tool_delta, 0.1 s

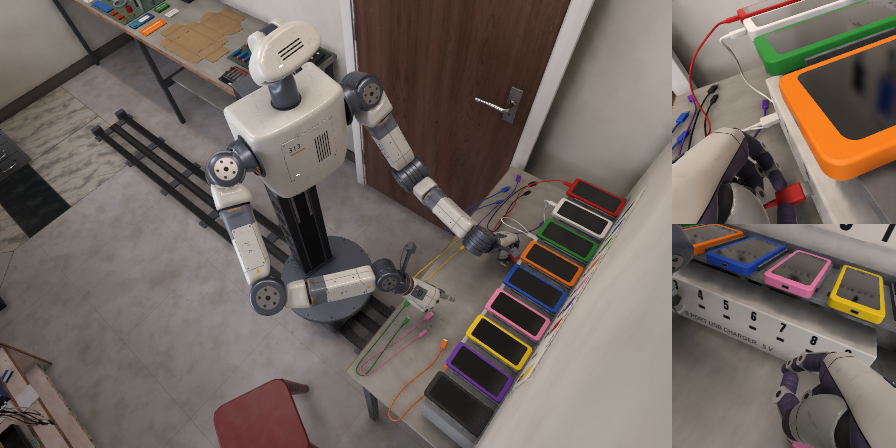R 167 1236 529, 25 91 34, 81 0 -59, 0, tips 33 78 94, 29 110 122, 5 40 64, -10 38 58, -22 37 55. L 445 1285 660, 31 92 -23, -65 3 -76, 4, tips 17 -32 106, 18 -60 108, 7 -44 65, -10 -42 57, -22 -41 52. Base. Camera 2104, -9 84 54, 99 10 0

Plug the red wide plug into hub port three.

R500500500t500500500i500500500m500500500r500500500l500500501 L501500500500500500496t501494497i501509495m500500500r500500499l501500500 B500500500
